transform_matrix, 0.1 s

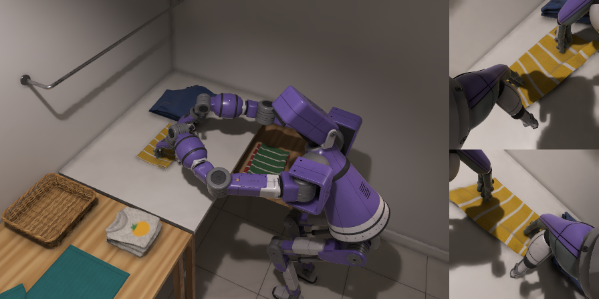R 727 40 851, -14 -2 -99, 96 24 -14, 90, tips 15 -6 124, 21 99 125, 3 100 125, -13 100 122. L 712 205 851, -14 -2 -99, -99 4 14, 90, tips 15 6 124, 21 -99 126, 4 -100 126, -13 -100 122. Base. Camera -56 1120 2032, 34 -64 -69, -86 -51 5
right matrix: -0.241 0.960 -0.143 0.727 0.970 0.241 -0.017 0.040 0.018 -0.143 -0.990 0.851; gripper: 0.090; thumb: 0.015 -0.006 0.124; index: 0.021 0.099 0.125; middle: 0.003 0.100 0.125; ring: -0.013 0.100 0.122
left matrix: -0.038 -0.990 -0.139 0.712 -0.999 0.040 -0.017 0.205 0.023 0.139 -0.990 0.851; gripper: 0.090; thumb: 0.015 0.006 0.124; index: 0.021 -0.099 0.126; middle: 0.004 -0.100 0.126; ring: -0.013 -0.100 0.122
base: 0.000 0.000 0.000

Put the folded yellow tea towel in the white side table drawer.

right matrix: -0.240 0.960 -0.143 0.727 0.971 0.240 -0.017 0.040 0.018 -0.143 -0.990 0.849; middle: 0.004 0.100 0.125
left matrix: -0.037 -0.990 -0.139 0.711 -0.999 0.040 -0.017 0.206 0.023 0.139 -0.990 0.849
